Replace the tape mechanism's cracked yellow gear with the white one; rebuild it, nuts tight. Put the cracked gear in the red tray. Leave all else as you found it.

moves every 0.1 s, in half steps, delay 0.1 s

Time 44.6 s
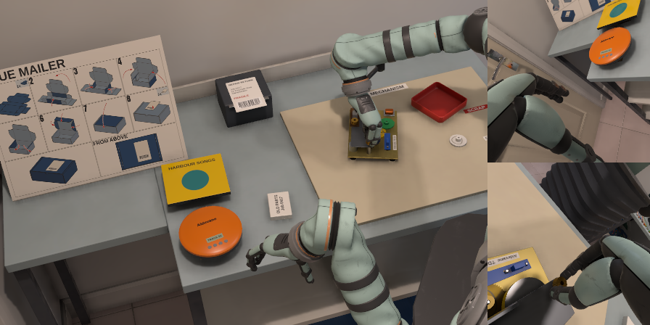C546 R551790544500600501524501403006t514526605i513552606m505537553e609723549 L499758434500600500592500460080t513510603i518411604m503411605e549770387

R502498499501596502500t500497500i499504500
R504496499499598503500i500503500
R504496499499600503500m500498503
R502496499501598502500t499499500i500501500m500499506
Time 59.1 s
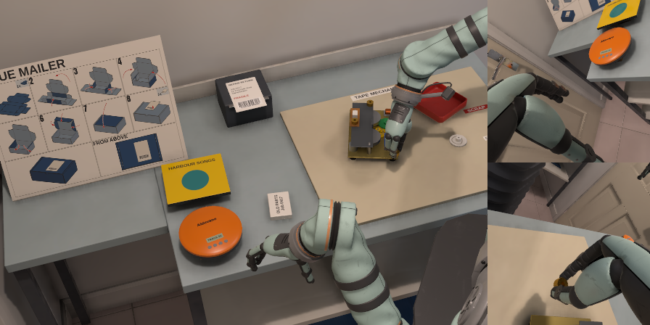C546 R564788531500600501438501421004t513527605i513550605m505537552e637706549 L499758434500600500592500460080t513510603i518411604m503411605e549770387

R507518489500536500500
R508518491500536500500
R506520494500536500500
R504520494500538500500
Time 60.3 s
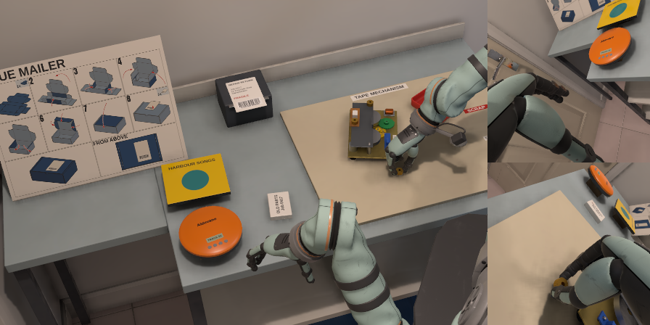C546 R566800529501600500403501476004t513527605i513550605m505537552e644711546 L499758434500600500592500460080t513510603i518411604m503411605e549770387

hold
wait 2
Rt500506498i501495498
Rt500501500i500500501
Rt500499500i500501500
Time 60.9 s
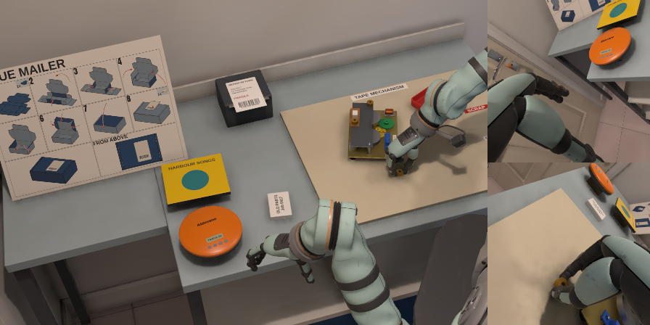C546 R566801529500600500403500477004t513527605i513550605m505537552e645712546 L499758434500600500592500460080t513510603i518411604m503411605e549770387

Rt500498500i500502500
Rt500498500i500503500
Rt500497500i499503500
Rt500495500i499507500m500499504
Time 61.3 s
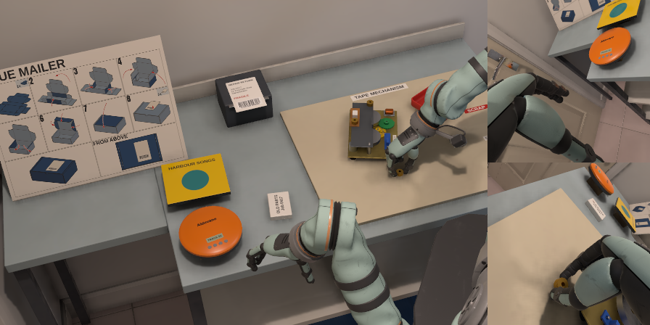C546 R566801529500600500403500477007t513525605i513551605m505537552e645712546 L499758434500600500592500460080t513510603i518411604m503411605e549770387

Ri499508500m500499503
Rm500499506
Rt500497500i500505500
R501494497i500504500
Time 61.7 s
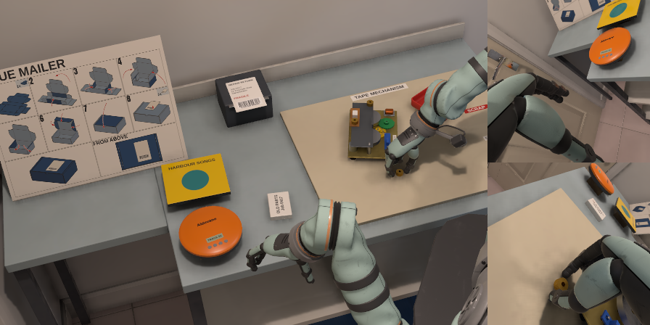C546 R566801529500600500403500477012t513522605i513557605m505536556e645712545 L499758434500600500592500460080t513510603i518411604m503411605e549770387

R501488497m500500502
R499482498500504500500t500501500i500499500m500501504
R499482498500510500500t500502500i500497500
R501480497500516500500m500500502
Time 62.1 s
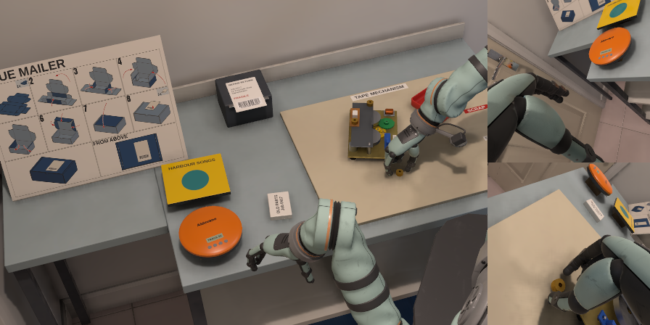C546 R566799529501600500402500478016t513520605i513560605m506536560e645711546 L499758434500600500592500460080t513510603i518411604m503411605e549770387

R502474499501522502500i500498500
R501468502501530502500
R499464504500534500500
R499464509500536500500
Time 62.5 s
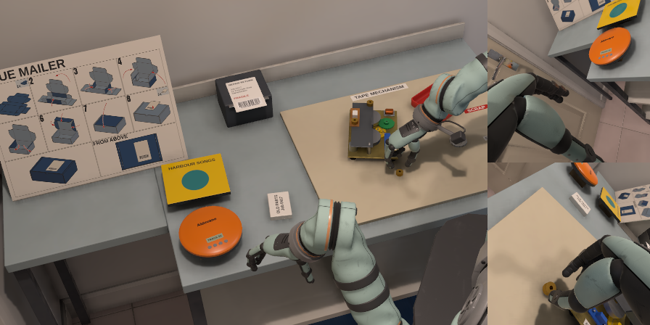C546 R566794529500600500400500494012t513522605i513557605m506536562e651713543 L499758434500600500592500460080t513510603i518411604m503411605e549770387

R496464514502538499500
R496468518502538499500
R494472521501536502500
R496476525501536502500
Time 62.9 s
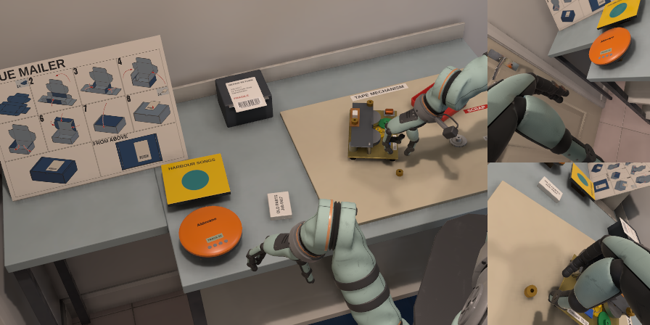C546 R566787533500600500403501523012t513522605i513557605m506536562e656716539 L499758434500600500592500460080t513510603i518411604m503411605e549770387

R494480527500538500500
R493484530502538499500
R492488532502536499500
R492492532500536500500
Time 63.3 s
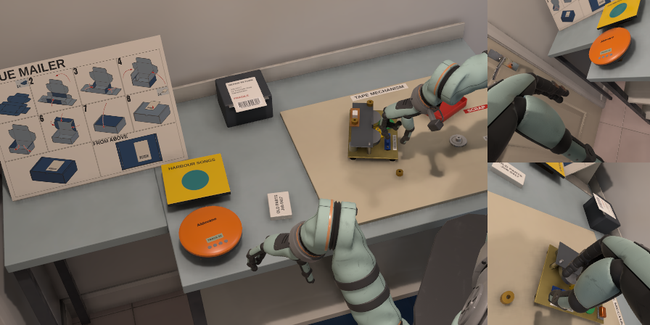C546 R564783539500600500413500549012t513522605i513557605m506536562e656721537 L499758434500600500592500460080t513510603i518411604m503411605e549770387

R494494532500536500500
R494494532502536499500
R494496532502536499500e477524501
R492496532502536499500
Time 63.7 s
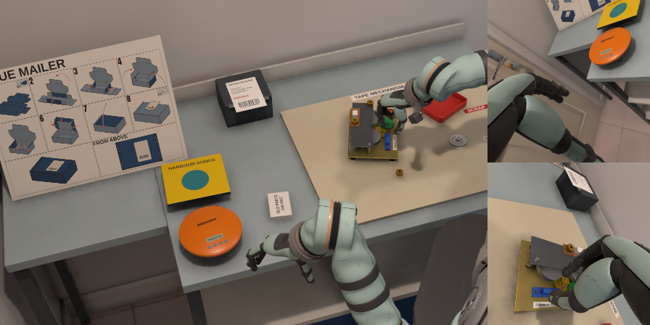C546 R562783547500600500430500571012t513522605i513557605m506536562e653728537 L499758434500600500592500460080t513510603i518411604m503411605e549770387

R492496532502538499500
R494496532500538500500
R494496532500536500500
R494498532503536501500
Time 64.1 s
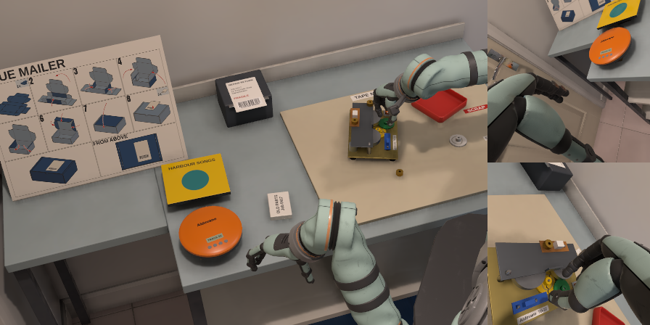C546 R561782555500600499453501588012t513522605i513557605m506536562e646733537 L499758434500600500592500460080t513510603i518411604m503411605e549770387

R494498532502536499500
R494496534502536499500
R492496532500536500500
R492498532500536500500
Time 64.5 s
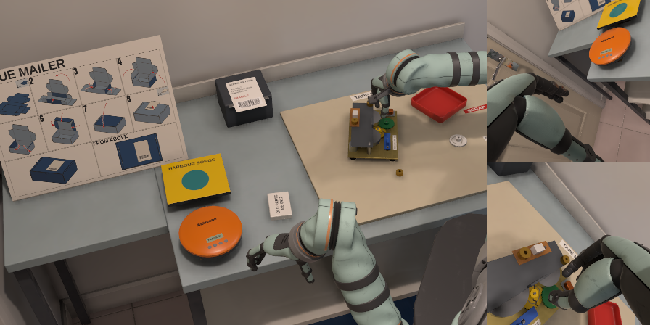C546 R559783562500600500479500598012t513522605i513557605m506536562e639739537 L499758434500600500592500460080t513510603i518411604m503411605e549770387

R494498532502536499500
R494498532502538499500
R494500532502538499500
R493504530502534499500
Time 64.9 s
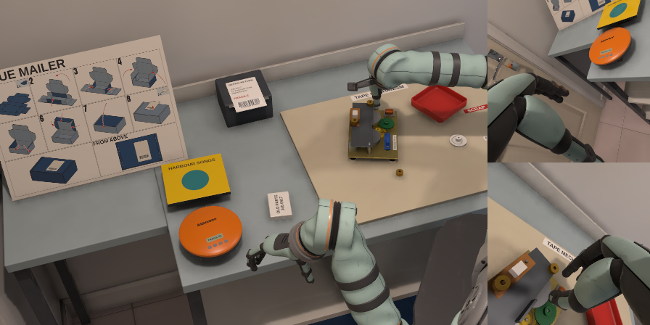C546 R557783570500600499508501600012t513522605i513557605m506536562e630744536 L499758434500600500592500460080t513510603i518411604m503411605e549770387

R494506527502532499500e460510499
R496506520503528501500
R499506511501520502500
R501504504500512500500
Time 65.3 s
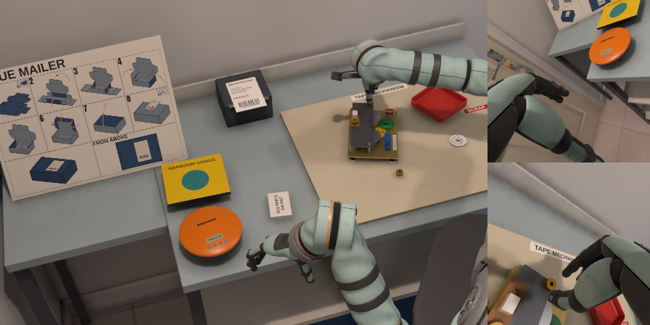C546 R556785577500600500532500595012t513522605i513557605m506536562e621747535 L499758434500600500592500460080t513510603i518411604m503411605e549770387

hold
hold
hold
R501506497
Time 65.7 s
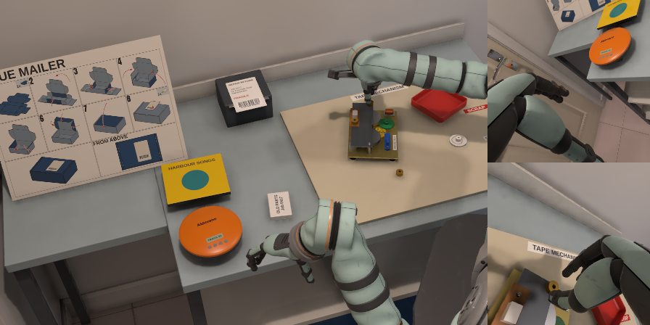C546 R556786577500600500537500593012t513522605i513557605m506536562e619748535 L499758434500600500592500460080t513510603i518411604m503411605e549770387

R501516497
R501516497503500501500
R501510497
R501504497
